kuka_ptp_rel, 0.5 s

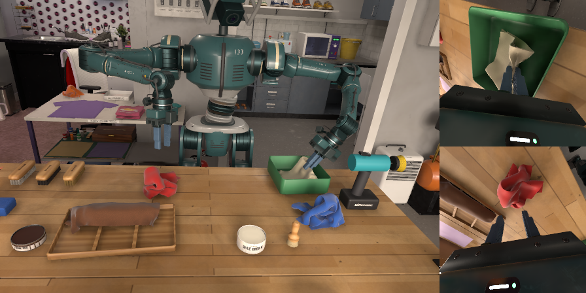R joints 96 53 -100 119 81 -80 7, 430 -200 171, 18 0 -98, -85 50 -15, 39. L joints 50 85 -76 105 116 -55 9, 357 338 62, 4 -55 -84, -7 83 -55, 5. Torso joints 496. Base. Camera 1352 -60 604, -90 5 -43, 3 100 6

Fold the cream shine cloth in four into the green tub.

L: PTP_REL {A1 -0.25, A2 -0.45, A3 -0.38, A4 -0.41, A5 -3.56, A6 0.08, A7 1.71}
L: GRIP(0.0)
